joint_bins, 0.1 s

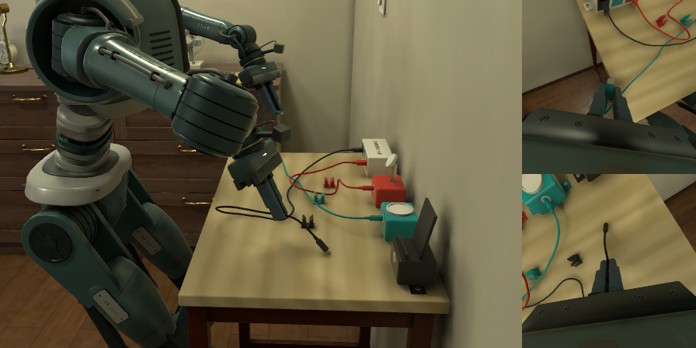R joints 79 46 -109 139 -139 91 119, 344 -180 64, 42 -16 -89, -35 -94 0, 3. L joints 95 108 -112 134 -97 48 -12, 326 344 111, 41 -31 -86, -60 -80 0, 15. Torso joints 372. Base. Camera 359 -1059 496, -5 92 -38, 100 4 -2

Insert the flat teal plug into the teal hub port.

122 128 123 125 120 126 133 0 128 128 128 128 128 128 128 0 128 128 128 128
